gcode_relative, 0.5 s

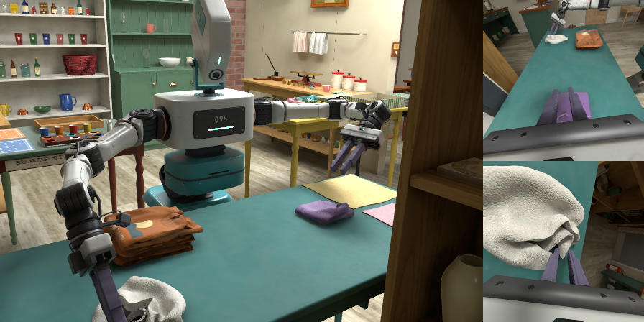R 688 -560 808, 62 8 -78, 79 -1 62, 21. L 493 213 937, 13 -81 -58, -99 -16 0, 24. Base. Camera 1396 -782 1350, -79 55 -29, 57 82 2

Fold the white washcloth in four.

T1 G91 G1 X1.0 Y-0.2 Z-0.4 A0.0 B0.0 C0.0 S8.4
